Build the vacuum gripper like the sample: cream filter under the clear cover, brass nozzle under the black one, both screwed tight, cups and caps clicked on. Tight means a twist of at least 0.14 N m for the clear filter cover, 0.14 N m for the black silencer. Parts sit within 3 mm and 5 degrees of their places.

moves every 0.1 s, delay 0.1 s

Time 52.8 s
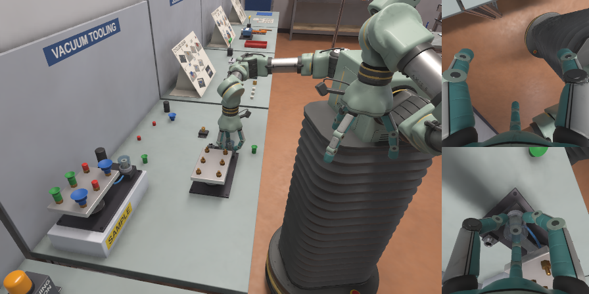C535 R511655478500600500514500401029t500478645i521510645m483513645e532598545 L575584379500600500491500600142t500582647i571459647m429459647e609558327

R502497502500505500500
R502497502500506500500
R502497502501505500500i462486474m527474476
hold
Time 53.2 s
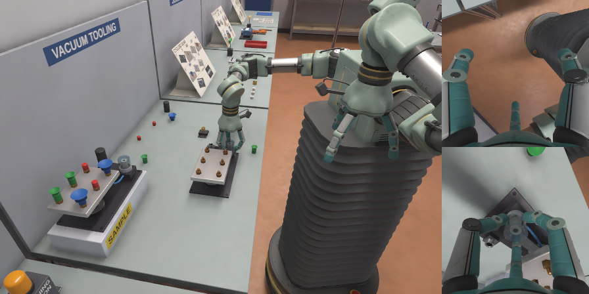C535 R511655478500600500510500400029t500478645i522509645m483513645e532598545 L575584379500600500491500600142t500582647i571459647m429459647e609558327

hold
hold
R502497502500504500500t501526485i461488474m527472476
R502497502500506500500
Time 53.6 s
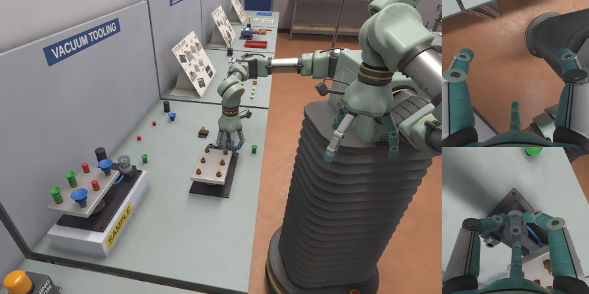C535 R511655478500600500508500400029t500478645i521509645m483513645e532598545 L575584379500600500491500600142t500582647i571459647m429459647e609558327

R502497502500506500500
R502497502500505500500t501526486i461489474m526471476
R502497501500504500500
hold
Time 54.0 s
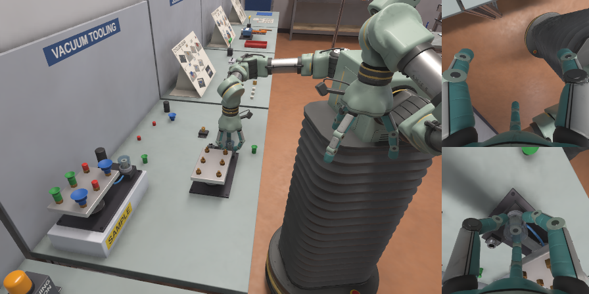C535 R511655478500600500504500400029t500478645i522509645m483514645e532598545 L575584379500600500491500600142t500582647i571459647m429459647e609558327

Rt501526486i460490474m525469476
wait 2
Rt501514494i477493489m515483490
Rt500501500i499500500m501500500
Rt500499500i501501500m499500500
Rt500498500i501502500m498500500
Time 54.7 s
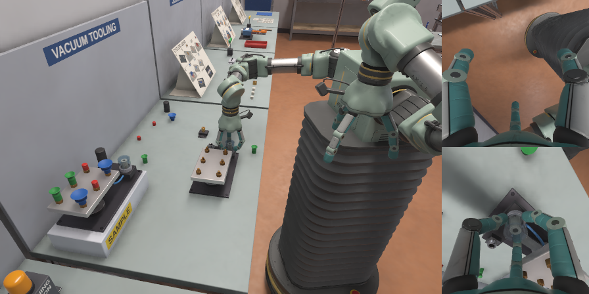C535 R511655478500600500503500400031t500477646i523508646m483515646e532598545 L575584379500600500491500600142t500582647i571459647m429459647e609558327

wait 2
Rm500499499
hold
Rm500499499
hold
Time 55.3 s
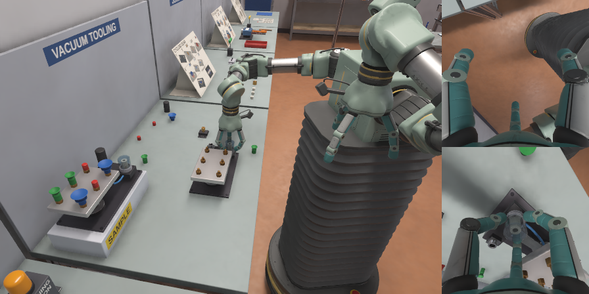C535 R512655478500600500501500400035t500474646i524510646m480516645e532598545 L575584379500600500491500600142t500582647i571459647m429459647e609558327

hold
R501488501500494501500t500494500i505504500m493502500
R500477503500488500500t500493500i505505500m490502500
R495463511500483500500t500494501i504505501m492501501
R488458522500482500500
R478468538499482500500i501502501
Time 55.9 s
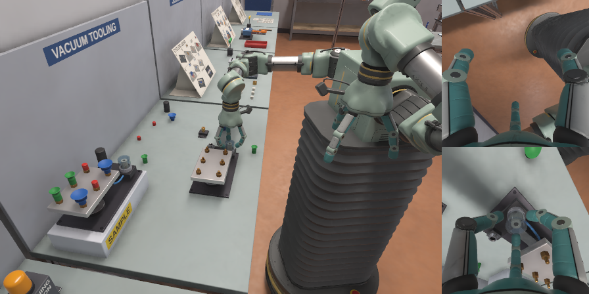C535 R511649478500600501512501401048t500468646i528514646m472517646e532594545 L575584379500600500491500600142t500582647i571459647m429459647e609558327

R471484551499482500500t500499500
R465500560500482500500
R464507562500481500500
R465510559500481500500
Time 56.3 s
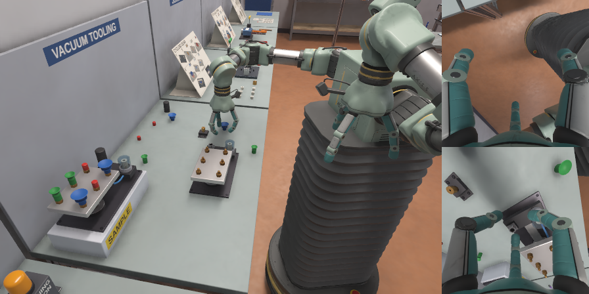C535 R501642495500600500535500406051t500466647i529516647m471517646e536586558 L575584379500600500491500600142t500582647i571459647m429459647e609558327

R468510555500481500500
R472510548500482501500
R476511542500482501500
R481512534500482501500
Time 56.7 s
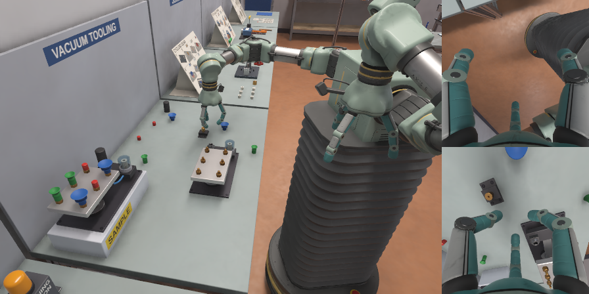C535 R491645511501600500552500414051t500466647i529516647m471517646e539585563 L575584379500600500491500600142t500582647i571459647m429459647e609558327

R485512528501482501500
R489513521501483501500
R492513515500485500500
R495514510500488500500
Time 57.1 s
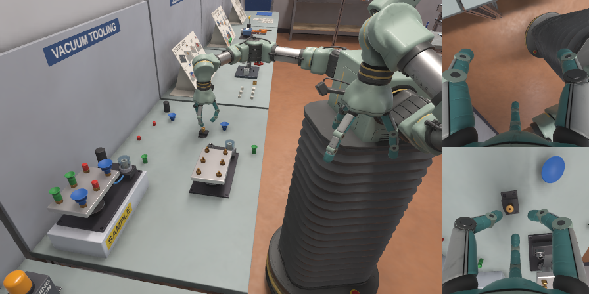C535 R485650521500600500568500427051t500466647i529516647m471517646e540586565 L575584379500600500491500600142t500582647i571459647m429459647e609558327

R498513507500492500500
R499509504
hold
hold
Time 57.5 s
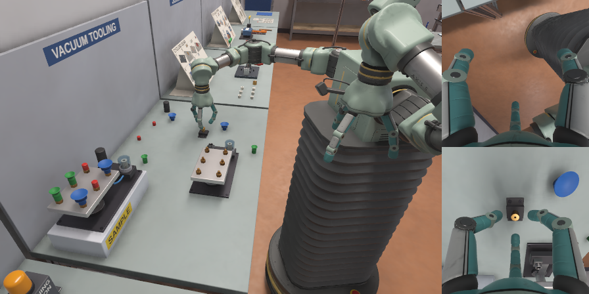C535 R483655524500600500576500435051t500466647i529516647m471517646e540589566 L575584379500600500491500600142t500582647i571459647m429459647e609558327

hold
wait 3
R501499499
hold
hold
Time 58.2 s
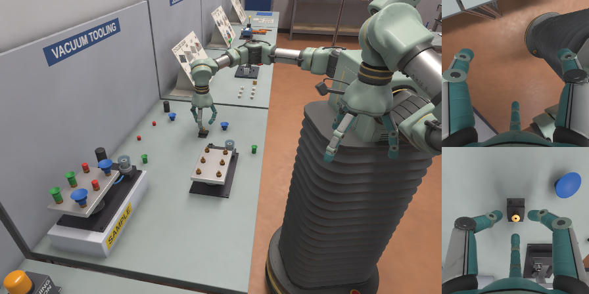C535 R483655524500600500576500435051t500466647i529516647m471517646e540589565 L575584379500600500491500600142t500582647i571459647m429459647e609558327

hold
R502506500t500504500i496498500m503498500
R502513500t500505500i495497500m508495500
R502518500500499500500t500505500i495497499m505497500
R501518500t500505500i495497500m504498500
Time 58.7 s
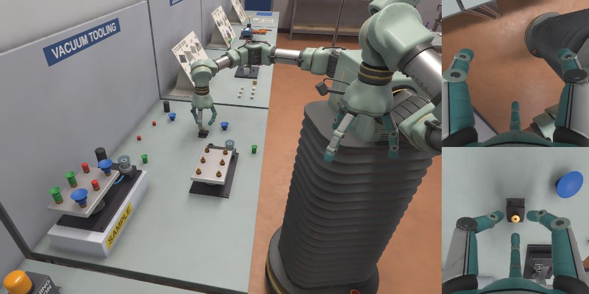C535 R483657524500600500576500435045t500470647i526515647m474515646e540590565 L575584379500600500491500600142t500582647i571459647m429459647e609558327

R501512500t500505500i496498500m503498500
Rt500507498i491495497m509495497
Rt500502500i499500500m502499500
Rt500506498i491495497m507496497
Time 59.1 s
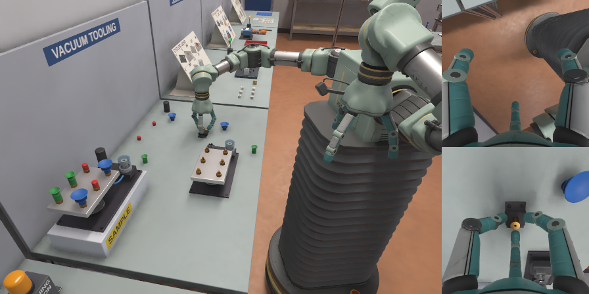C535 R483662524500600500577500436031t500476646i520511646m480512646e540593565 L575584379500600500491500600142t500582647i571459647m429459647e609558327

Rt500498501i503502501m497502502
Rt500498501
Rt500505502i496498502m503498502
Rt500511501i492495501m509495501
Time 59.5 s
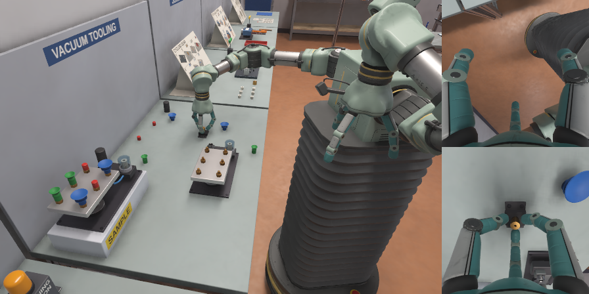C535 R483662524500600500577500436030t500477646i519511646m480512647e540593565 L575584379500600500491500600142t500582647i571459647m429459647e609558327

Rt500502499i498499499m503498499
Rt500507497i492495496m510494496
Rt500510495i488493493m513492493
Rm512493494
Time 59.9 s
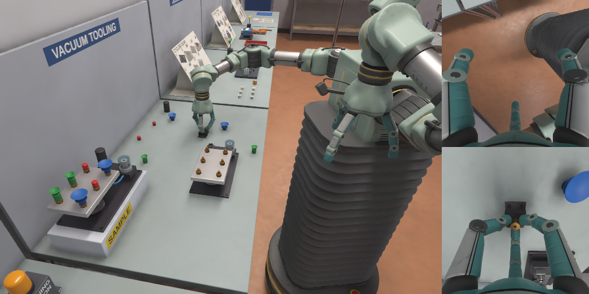C535 R483662524500600500577500436015t500484646i513508646m487508646e540593565 L575584379500600500491500600142t500582647i571459647m429459647e609558327

R501493500500497500500i489493494
R501484500500491500500t500509496m511494494
R503474491500486500500i489493494m512494494
R507469475500482500500
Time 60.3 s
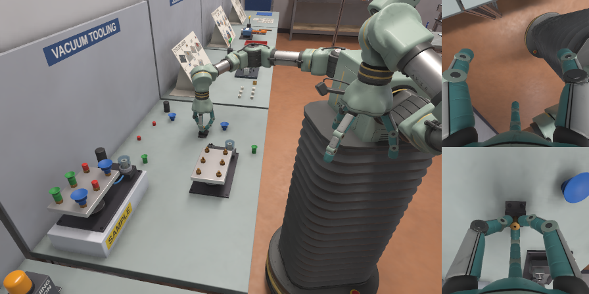C535 R483660523500600500579500438012t500486646i512507645m488506646e540592565 L575584379500600500491500600142t500582647i571459647m429459647e609558327

R511468458500481500500t500510495i488493494m512493493
R514470446500481500500
R515473441500481500500m513493493
R515476442500481500500t500511495i487492493
